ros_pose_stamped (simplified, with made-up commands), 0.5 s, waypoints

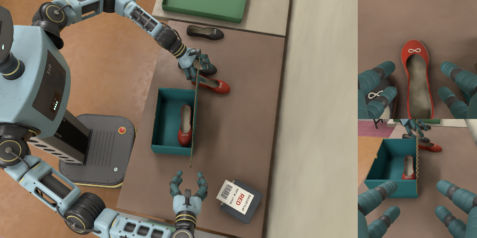R 592 -246 223, 0 87 -50, 100 0 0, 46, tips 19 -31 131, 19 31 131, -19 31 131, -19 -31 131. L 614 214 82, 69 -27 -67, -33 -94 4, 53, tips 19 35 131, 19 -34 131, -19 -35 131, -19 35 131. Base. Camera 610 -378 1158, -7 33 -94, 100 9 -4
right_pose: {position: {x: 0.5916, y: -0.2458, z: 0.2226}, orientation: {x: -0.612, y: -0.613, z: -0.354, w: 0.353}}
right_gripper: {position: 0.0457}
right_thumb: {thumb_x: 0.0186, thumb_y: -0.0311, thumb_z: 0.1306}
right_index: {index_x: 0.0186, index_y: 0.0308, index_z: 0.1307}
right_middle: {middle_x: -0.0186, middle_y: 0.0308, middle_z: 0.1307}
right_ring: {ring_x: -0.0186, ring_y: -0.0308, ring_z: 0.1307}
left_pose: {position: {x: 0.6141, y: 0.2141, z: 0.0820}, orientation: {x: 0.903, y: -0.145, z: 0.395, w: 0.087}}
left_gripper: {position: 0.0535}
left_thumb: {thumb_x: 0.0186, thumb_y: 0.0352, thumb_z: 0.1311}
left_index: {index_x: 0.0186, index_y: -0.0344, index_z: 0.1308}
left_middle: {middle_x: -0.0186, middle_y: -0.0352, middle_z: 0.1312}
left_ring: {ring_x: -0.0186, ring_y: 0.0353, ring_z: 0.1313}
base: {forward: 0.0000, left: 0.0000, turn_left: 0.000}

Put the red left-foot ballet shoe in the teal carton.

right_pose: {position: {x: 0.5918, y: -0.2461, z: 0.2224}, orientation: {x: -0.611, y: -0.613, z: -0.355, w: 0.353}}
right_gripper: {position: 0.0462}
right_thumb: {thumb_x: 0.0186, thumb_y: -0.0312, thumb_z: 0.1305}
right_index: {index_x: 0.0186, index_y: 0.0314, index_z: 0.1308}
right_middle: {middle_x: -0.0186, middle_y: 0.0314, middle_z: 0.1308}
right_ring: {ring_x: -0.0186, ring_y: -0.0314, ring_z: 0.1308}
left_pose: {position: {x: 0.6548, y: 0.1991, z: 0.0356}, orientation: {x: 0.902, y: -0.086, z: 0.416, w: 0.080}}
left_gripper: {position: 0.0538}
left_thumb: {thumb_x: 0.0186, thumb_y: 0.0349, thumb_z: 0.1308}
left_index: {index_x: 0.0186, index_y: -0.0345, index_z: 0.1314}
left_ring: {ring_x: -0.0186, ring_y: 0.0352, ring_z: 0.1313}
base: {forward: 0.0001, left: 0.0000, turn_left: 0.000}
